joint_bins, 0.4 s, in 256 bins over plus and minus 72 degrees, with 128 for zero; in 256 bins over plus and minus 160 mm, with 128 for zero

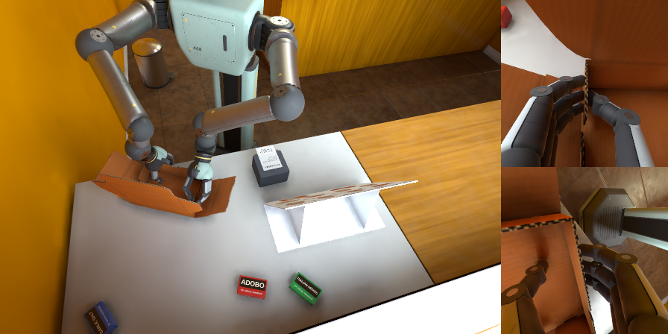R joints 101 5 -125 74 -69 39 -26, 506 -62 822, -36 -1 -93, -93 -4 36, 40, tips 0 -62 145, 23 1 142, 0 -4 140, -23 -2 141. L joints 94 24 -119 110 -63 -56 -92, 614 120 838, 76 7 -65, 8 -100 -1, 0, tips 0 9 144, 23 -6 146, 0 -6 146, -23 -5 146. Torso joints 676. Base. Camera 987 420 1713, -55 -15 -82, -32 95 4

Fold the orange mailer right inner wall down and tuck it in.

128 128 128 128 128 128 128 102 128 128 128 128 128 128 128 142 133 128 142 133 124 124 128 127 118 118 141 0 128 128 128 128 128 128 128 128 128 128 128 128 128 128 128 128
